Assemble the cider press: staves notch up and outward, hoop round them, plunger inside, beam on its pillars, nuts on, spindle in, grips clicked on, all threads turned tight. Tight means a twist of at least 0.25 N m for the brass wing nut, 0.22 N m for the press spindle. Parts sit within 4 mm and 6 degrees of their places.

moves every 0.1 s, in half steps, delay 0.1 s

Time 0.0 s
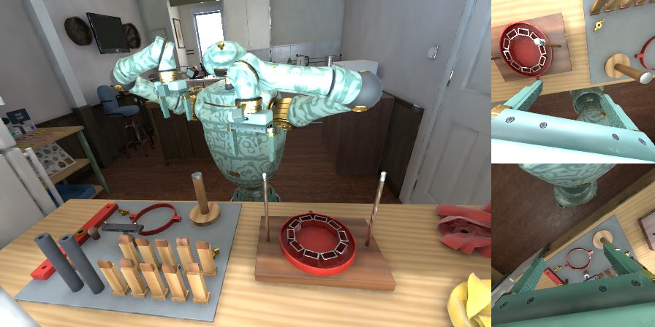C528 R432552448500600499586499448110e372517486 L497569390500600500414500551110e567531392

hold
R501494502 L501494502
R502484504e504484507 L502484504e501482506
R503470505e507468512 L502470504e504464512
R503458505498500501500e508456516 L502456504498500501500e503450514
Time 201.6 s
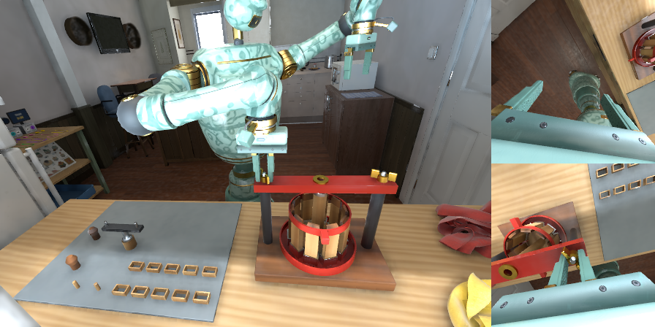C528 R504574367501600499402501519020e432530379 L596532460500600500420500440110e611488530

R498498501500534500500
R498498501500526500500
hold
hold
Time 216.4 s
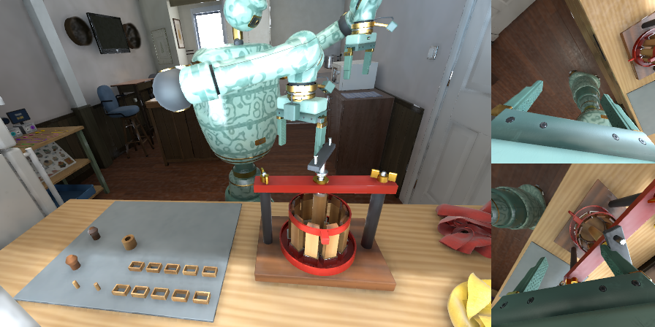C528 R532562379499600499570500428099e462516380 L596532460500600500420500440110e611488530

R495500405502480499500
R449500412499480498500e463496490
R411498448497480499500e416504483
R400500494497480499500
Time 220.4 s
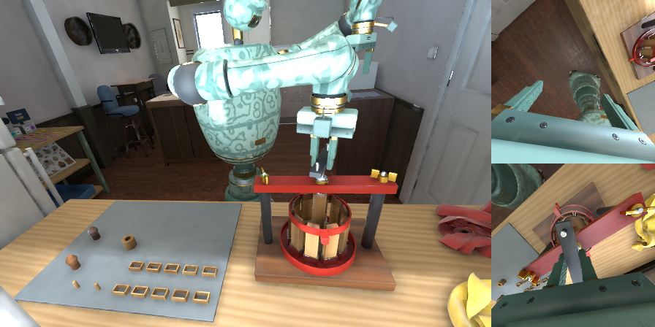C528 R537565362500600499587500450023e467516381 L596532460500600500420500440110e611488530

R500498500498542501500
R500498500498578501500
R500496500498560501500
hold
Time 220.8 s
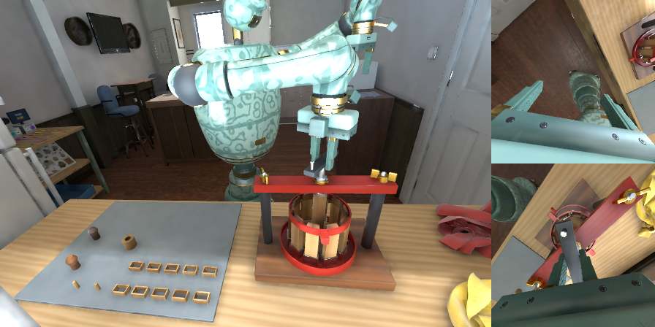C528 R537565362500600500569500428023e467517381 L596532460500600500420500440110e611488530

hold
hold
R499496503496540502500
R499496503496574502500e503514501
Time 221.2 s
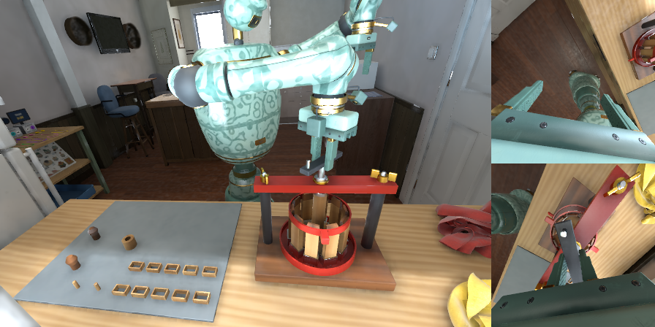C528 R537565362500600500559500420023e467517381 L596532460500600500420500440110e611488530

R499496503498558501500
R499496503498524501500
hold
hold
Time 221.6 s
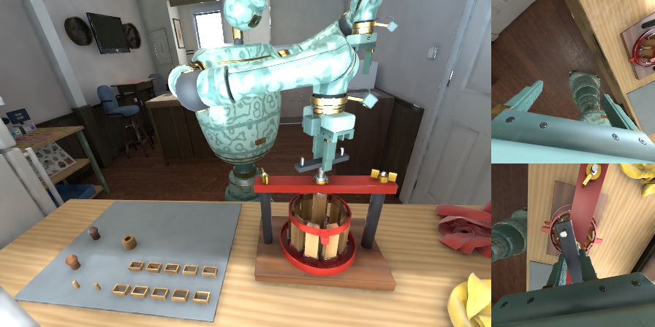C528 R537565362499600499530499405023e467519381 L596532460500600500420500440110e611488530

R499496503498524501500
R499496503498542501500
R499496503498532501500
R498496501500518500490
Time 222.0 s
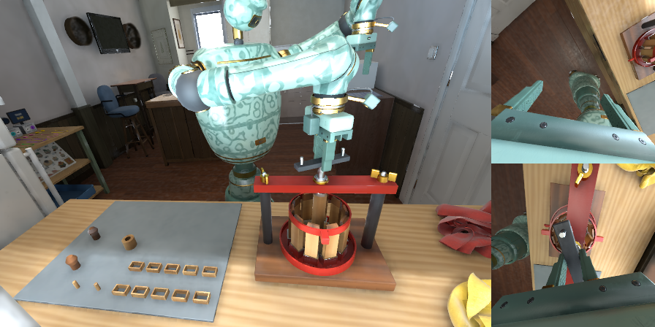C528 R537565362499600499516499401025e468519381 L596532460500600500420500440110e611488530

R498496501500510500490
R498496501500510500490
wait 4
R498494501
R496492502
hold
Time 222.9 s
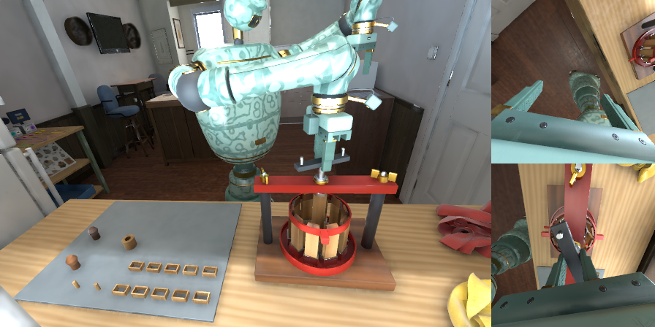C528 R537565362499600499514499401026e468519381 L596532460500600500420500440110e611488530

hold
hold
R498492501500508500514
hold
hold
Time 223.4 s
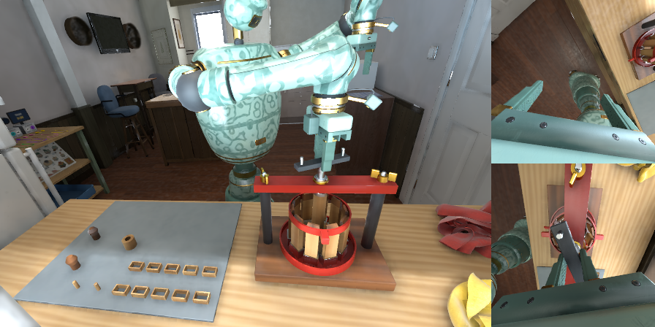C528 R537564362499600499513499401040e468519381 L596532460500600500420500440110e611488530

hold
R500490500
R498468501
R486440503500504500500
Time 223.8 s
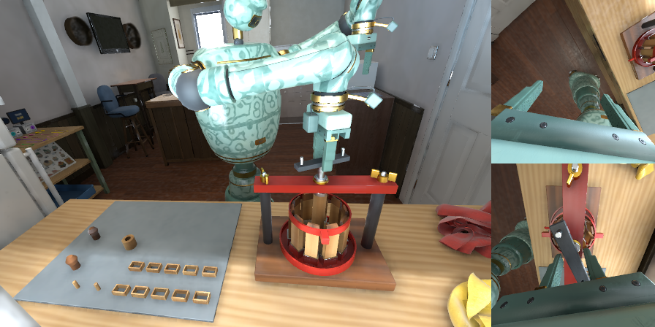C528 R537562361499600499511499401040e468517382 L596532460500600500420500440110e611488530

R464416508500510500503
R431422512500518500500
R393456516500526500500
R371496517500532500500
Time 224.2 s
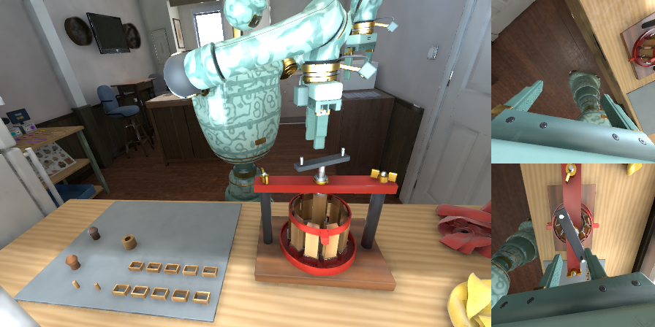C528 R527547363499600498501498400043e454510379 L596532460500600500420500440110e611488530

R364526518501532502500e370540490
R370548519501532502500e374550501
R375562521501532502500
R377568520501532502500
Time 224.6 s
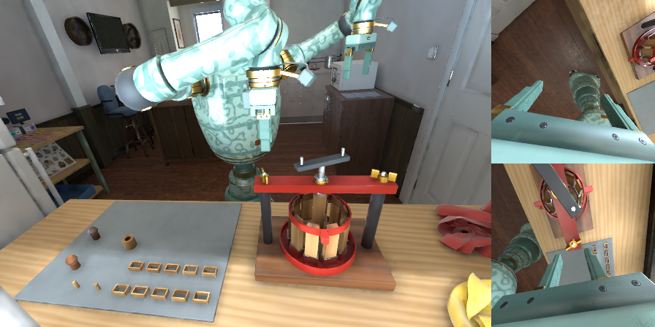C528 R503552366500600498481498402043e433516378 L596532460500600500420500440110e611488530

R377570520501530502500
R379568519503530501500
R379566519503530501500
R379562519501530502500
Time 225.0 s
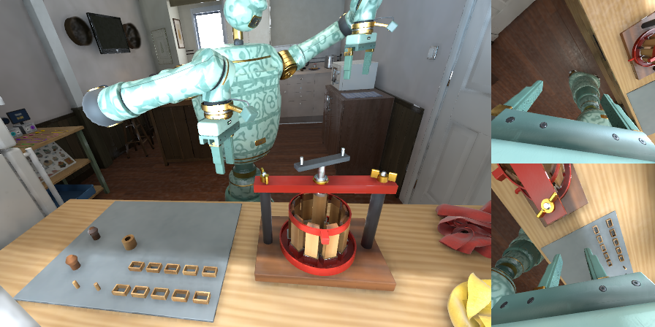C528 R474568371500600499457499410043e401525390 L596532460500600500420500440110e611488530

R376560518499530503500
R374556519500532500500
R374554519500532500500
R375552521500532500500
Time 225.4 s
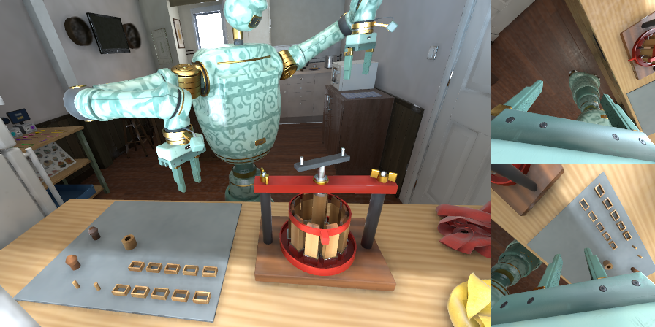C528 R447581374500600500437499422043e380520409 L596532460500600500420500440110e611488530

R375552521500532500500
R376550518500532500500
R375550517500532500500e469474578
R376552518500530500500e476484569
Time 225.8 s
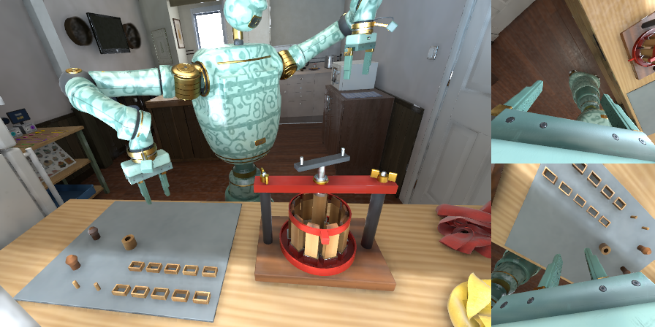C528 R424592378500600500422500437043e372513424 L596532460500600500420500440110e611488530

R376552518500530500500e482490560
R376550518500532500500e486494550
R376550518500532500500e489500540
R373552517499532503500e492508532
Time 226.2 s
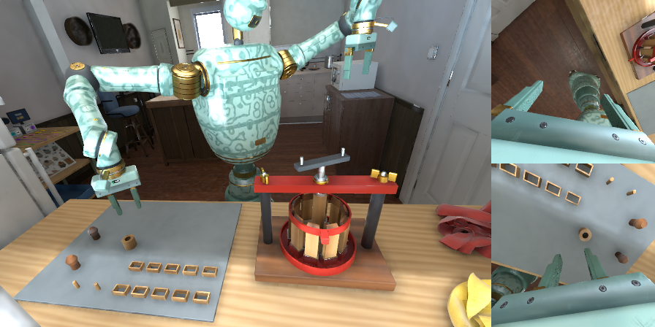C528 R397603382500600500410500457043e368510437 L596532460500600499420500440110e611488530

R375552517499532503500e493516522
R384548516500530500500e494522519
R398542516500526500500
R421534513498520501500
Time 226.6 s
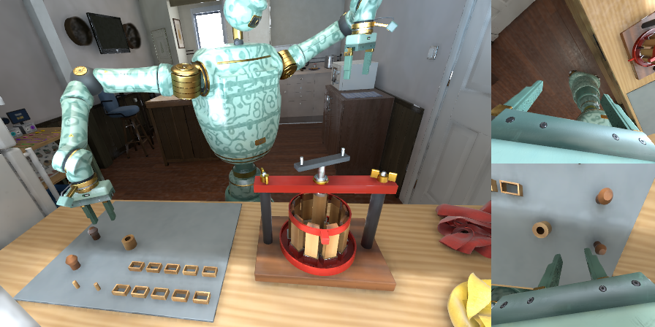C528 R371614385500600500402500479043e366514442 L596532460500600499420500440110e611488530

R449522507498512501500
R474512502500506500500
hold
hold
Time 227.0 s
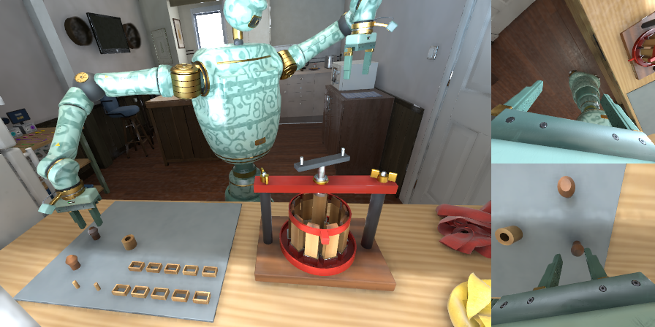C528 R358620387500600500401500489043e366517442 L596532460500600499420500440110e611488530

hold
R500500500
R498502501
R493512504
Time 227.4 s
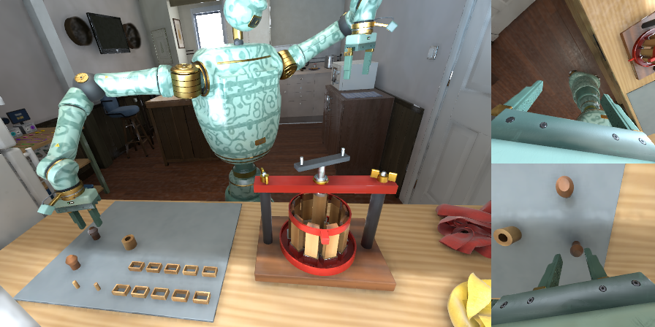C528 R358620387500600500401500489043e366517442 L596532460500600500420500440110e611488530

R489526506
R493546504
R497558504
R500550500
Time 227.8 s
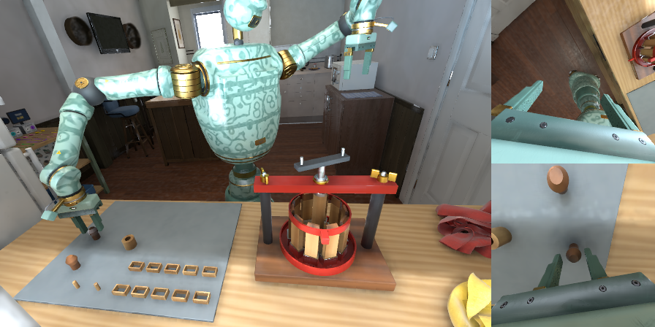C528 R356627388500600500401500489043e367520440 L596532460500600500420500440110e611488530

R500534500500500500460
R501516502500500500460
R499506503500500500472
Re499506507
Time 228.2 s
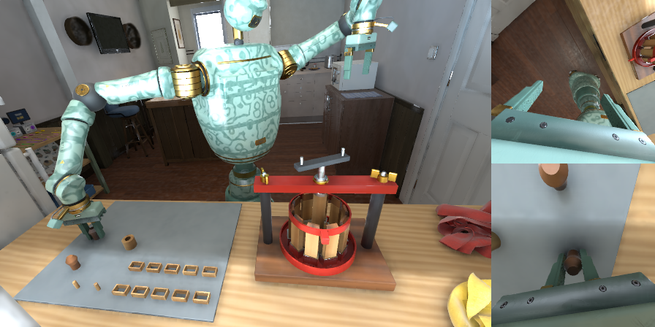C528 R357633388500600500401500489027e367525436 L596532460500600499420500440110e611488530

R499502503
R498486501
R504466500500498500500
R534446496500490500500
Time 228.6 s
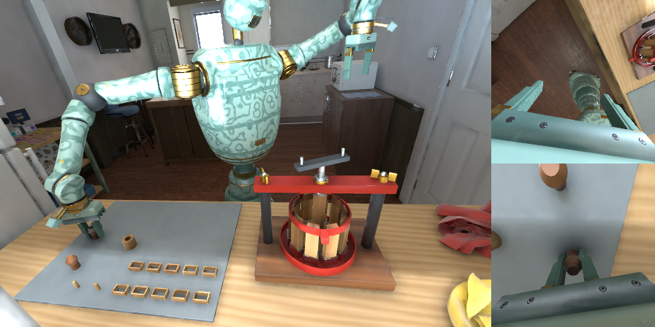C528 R357630388500600500401500489026e367523438 L595532460500600500420500440110e611488530

R567438489500482500500
R592438485500474500500e500460509
R608442481500470500500e502472499
R616444479500468500500e505476488
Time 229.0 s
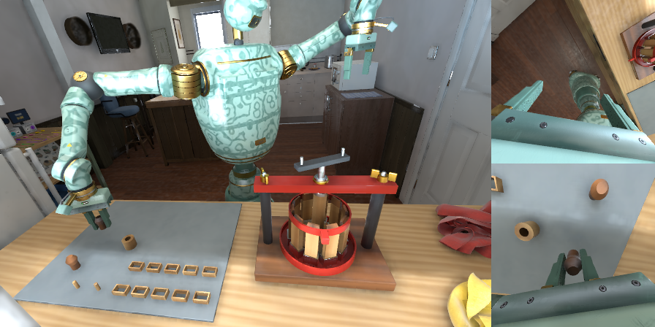C528 R372619385500600500403500474026e367516440 L596532460500600500420500440110e611488530

R617444481500468500500e506482481
R617446481502468499500e509490470
R617444481502468499500e509496466
R615446482500468500500e513504457
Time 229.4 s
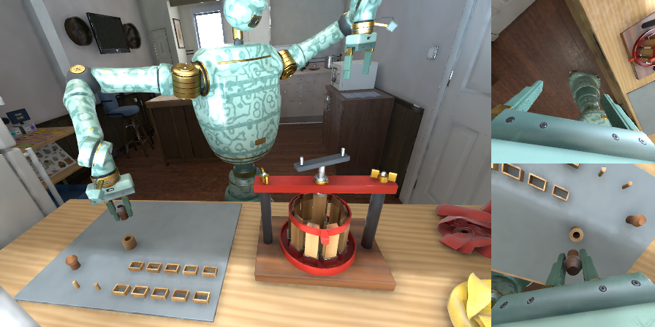C528 R400605381499600500413500450026e369512434 L596532460500600500420500440110e611488530

R614446480499468498500e517510450
R614448480502468499500e519516442
R616446479502468499500
R616446479500468500500
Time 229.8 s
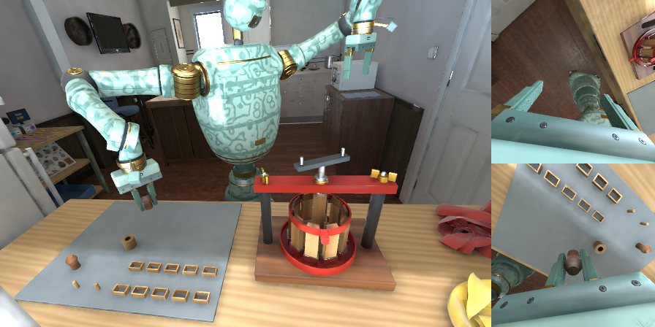C528 R421595377499600500426500433026e371514426 L596532460500600500420500440110e611488530

R615446482499468498500
R614446480499468498500
R614446480500468500500
R616446479500470500500
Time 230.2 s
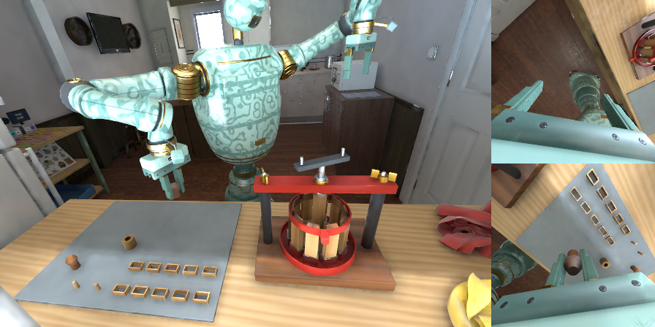C528 R446583373500600499443499418026e380520409 L596532460500600500420500440110e611488530

R616446479500470500500e589526416
R616446479500468500500e599514422
R615446482500468500500e606498430
R615448482501468497500e607490441
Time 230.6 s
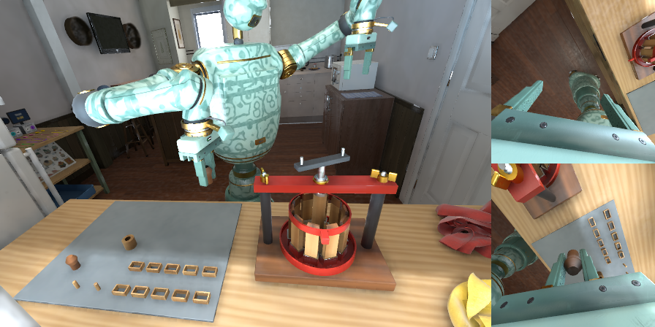C528 R471572368499600500464500407026e399526391 L596532460500600500420500440110e611488530

R614446480499468498500
R614446480499470498500
R615446482499470498500
R617450481499468498500
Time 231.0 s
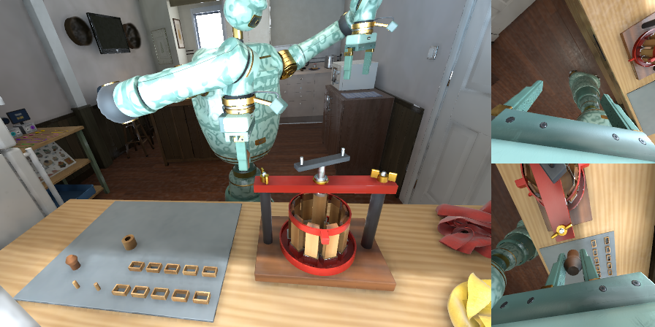C528 R495560364500600500486500401026e423522380 L596532460500600500420500440110e611488530

R616458479499468498500
R603468481499472498500
R586476486499476498500
R556488491499484498500
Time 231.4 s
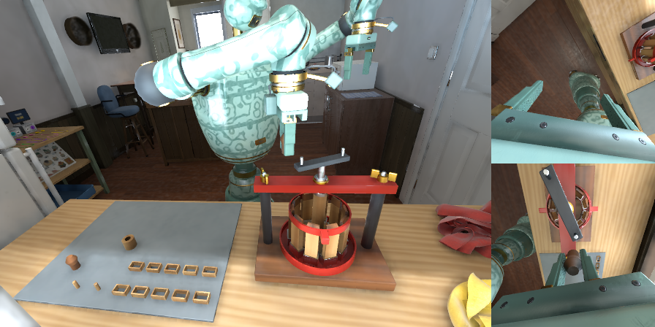C528 R519552360499600500508500400026e448514378 L596532460500600500420500440110e611488530

R533496494499490498500
R512502496
R504502498
hold
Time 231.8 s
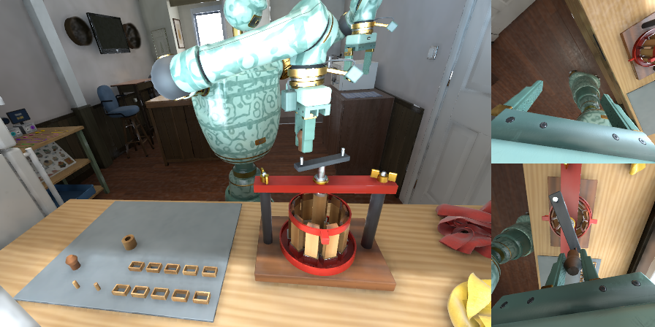C528 R525551359500600500515500401026e457511379 L596532460500600500420500440110e611488530

R498500501
hold
hold
R500502500
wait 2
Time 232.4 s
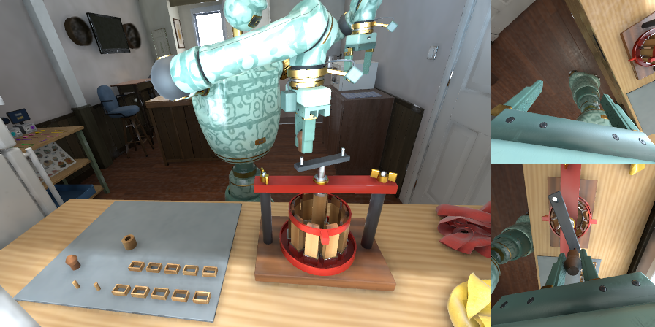C528 R525551359500600500515500401026e457512379 L596532460500600500420500440110e611488530

R498500501
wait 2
R494506497499500503500
R490516494500500504500
R493520495
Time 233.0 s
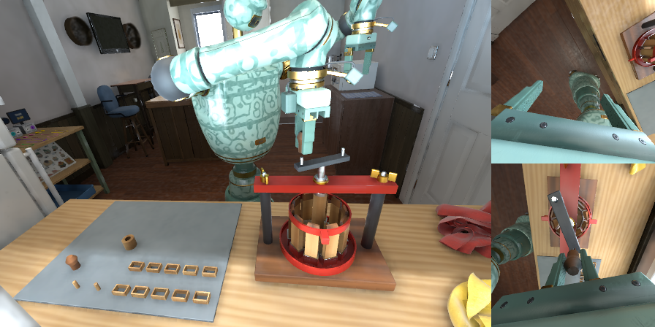C528 R524553359499600499515500401026e456512379 L596532460500600500420500440110e611488530

R496518497
R498512501
R498504501
hold
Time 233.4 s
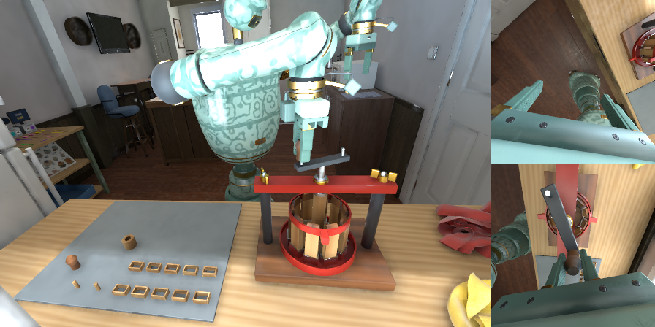C528 R524556358498600500515500401026e456514379 L596532460500600500420500440110e611488530

hold
hold
R500512500
R500526500
R498532501
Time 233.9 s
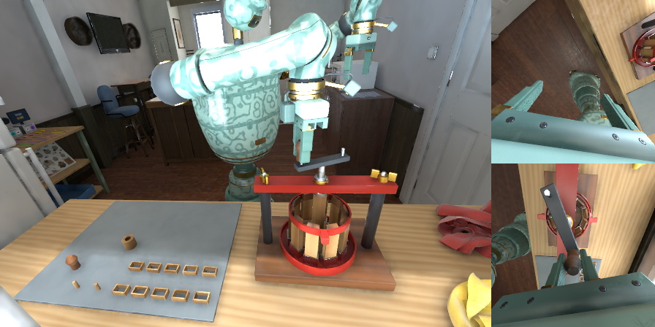C528 R524558358498600500515500401026e456516379 L596532460500600500420500440110e611488530

R498526501
R498526501
hold
hold
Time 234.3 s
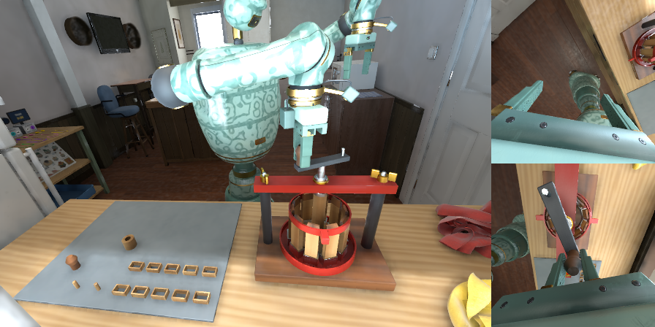C528 R524559358499600499515499401027e456516379 L596532461500600499420500440110e611488530

hold
R497516499
R497508499
R497500499
R498494501
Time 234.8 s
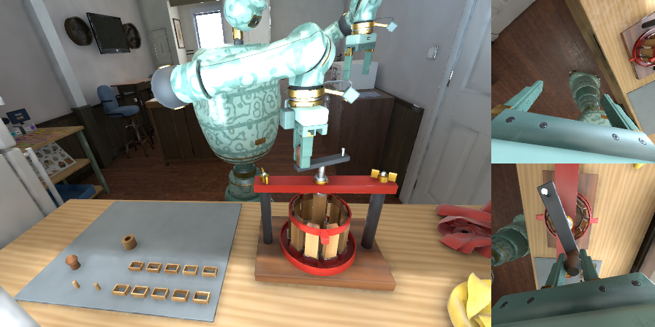C528 R524559358498600499515499401026e456516379 L596532460500600500420500440110e611488530

R498492501
hold
hold
R498492501500500500516
hold
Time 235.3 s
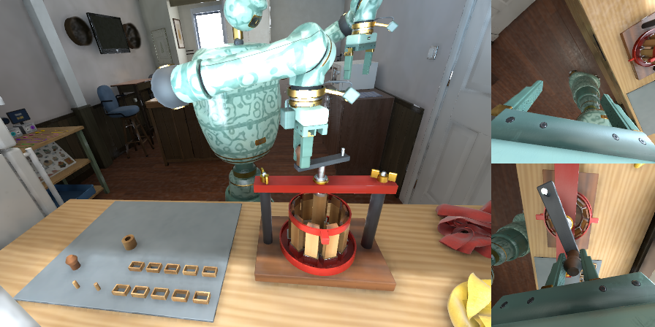C528 R524559358498600499515499401027e456516379 L596532460500600500420500440110e611488530

hold
hold
R500490500
R500472500e505490502
